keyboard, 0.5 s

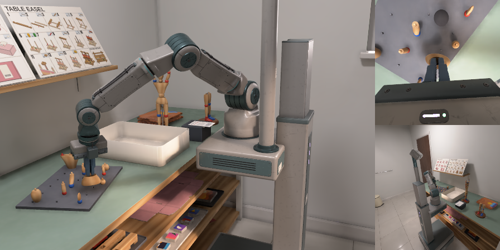R -349 480 1151, -13 97 21, 84 0 54, 4. Base. Camera 564, -1 27 96, 100 3 0

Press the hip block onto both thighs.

> d50 r67 w98 q3 x4
